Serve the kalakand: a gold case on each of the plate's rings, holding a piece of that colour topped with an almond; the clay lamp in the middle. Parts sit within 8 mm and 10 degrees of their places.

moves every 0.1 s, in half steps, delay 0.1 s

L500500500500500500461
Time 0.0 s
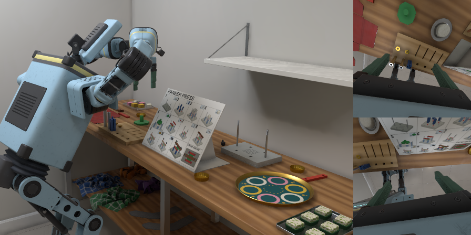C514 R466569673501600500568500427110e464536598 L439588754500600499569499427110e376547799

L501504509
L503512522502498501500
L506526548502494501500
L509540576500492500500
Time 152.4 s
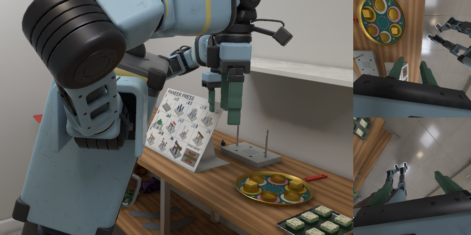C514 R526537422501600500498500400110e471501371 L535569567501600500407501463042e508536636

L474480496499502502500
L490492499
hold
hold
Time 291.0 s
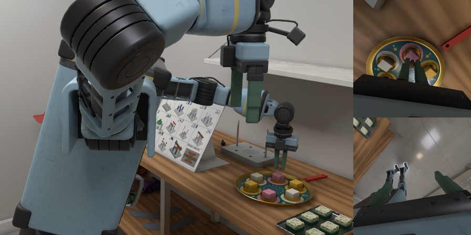C514 R533537425501600500508500400110e482501369 L600634592500600500591500458014e526563609

L499520502
L501516498
hold
hold
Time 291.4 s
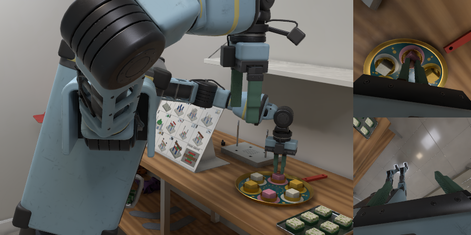C514 R533537425501600500508500400110e482501369 L600637592500600500591500458014e526565608

L501500503
hold
hold
L501500498500502500510
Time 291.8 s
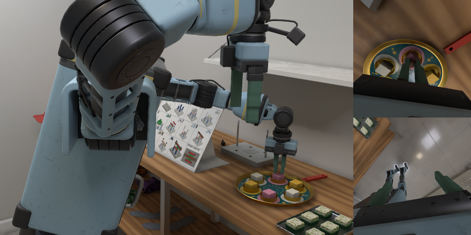C514 R533537425501600500508500400110e482501369 L600637592500600500591500458014e526565608

hold
hold
hold
L500496500
L498482499
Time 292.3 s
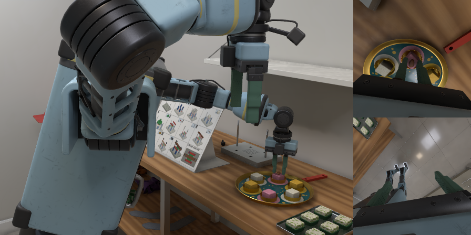C514 R533537425501600500508500400110e482501369 L600637592500600500590500457024e526565608

L494464500
L473440493500508500500
L448418485500518500500e465456556
L428410481500524500500e455450563
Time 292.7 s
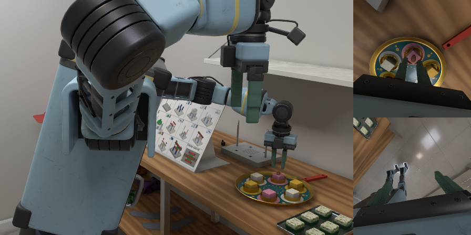C514 R534537425501600500508500400110e482501369 L596627591500600500588500453024e522558616

L413412476500528500500
L406414472499532502500
L406416472499532502500
L404418471499532502500
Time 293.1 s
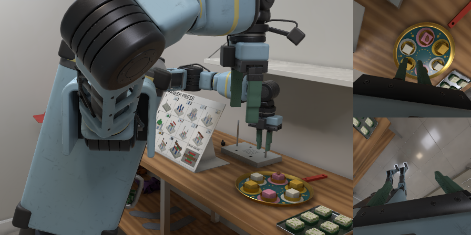C514 R533537425501600500508500400110e482501369 L575605584501600500574499433024e511550628

L404420473499532502500e456464532
L404418473501534503500
L404418471501534503500
L404418471499532502500
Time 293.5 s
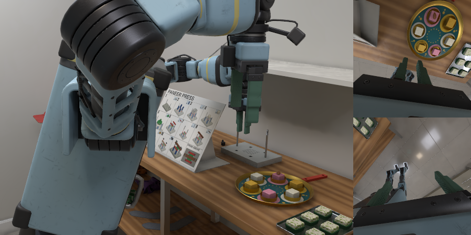C514 R533537425501600500508500400110e482501369 L557590579501600500558500418024e502543634

L408420473499532502500
L410422473501532503500
L419430476501528503500
L440448483499520502500
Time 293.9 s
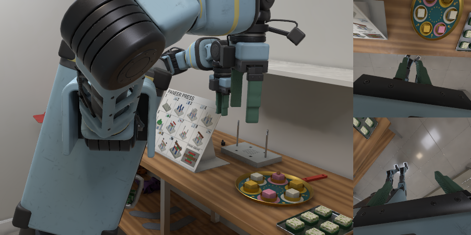C514 R533537425501600500508500400110e482501369 L535571572501600500535500406024e497537636

L462468488499514502500e491478501
L483484495
hold
L500500500
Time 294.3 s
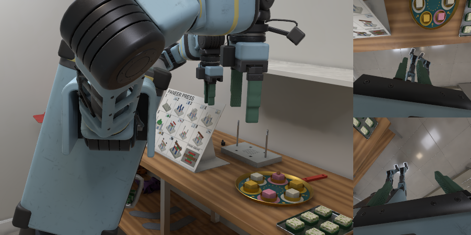C514 R533537425501600500508500400110e482501369 L530566570500600500529500404024e496534636

hold
hold
B500501500
B500503501
L500500500 B501506502
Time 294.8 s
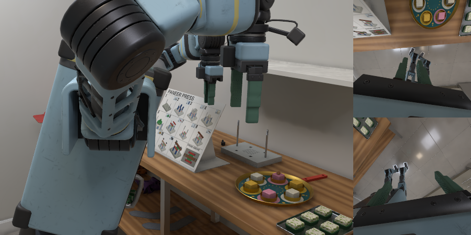C514 R533538426501600500508500400110e483501370 L530566571500600500529500404024e496534636

B501509503
B501511504
B502513505
B502516506
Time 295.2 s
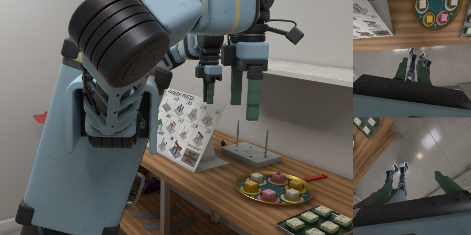C514 R534537431501600500509500400110e484501375 L529566576500600500531500405024e494534642

B502518507
B502520507
B502522508
B503524509
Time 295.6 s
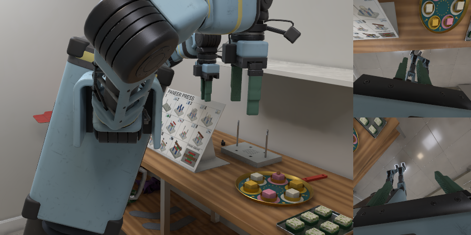C514 R536537442501600500512500401110e487501384 L528566587500600500533500405024e491534651

B503526510
B503527510
B503529511
B504531511
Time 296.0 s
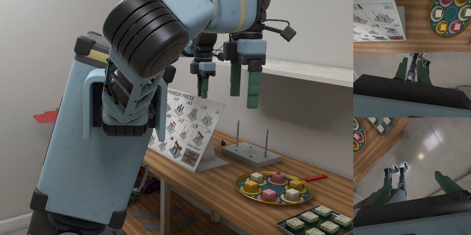C514 R538537457501600500515500401110e491501398 L525566601500600500536500407024e487534664

B504533512
B504534512
B504535513
B504536513
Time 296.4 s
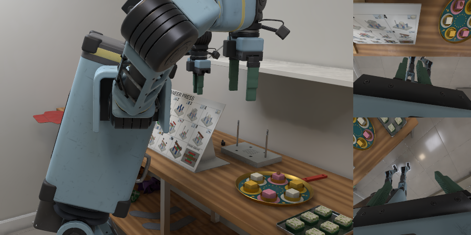C514 R540537475501600500518500402110e495501414 L522566619500600500539500408024e481534681

B504537513
B504538514
B504539514
B504539514
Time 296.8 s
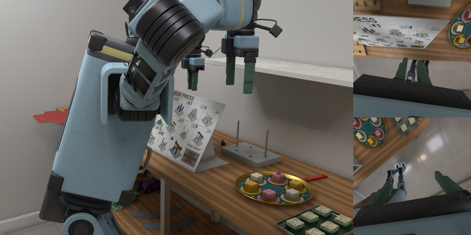C514 R541537496501600500523500403110e499501433 L517566639500600500543500410024e473534699

B504539514
B504539515
B504539515
B504539514
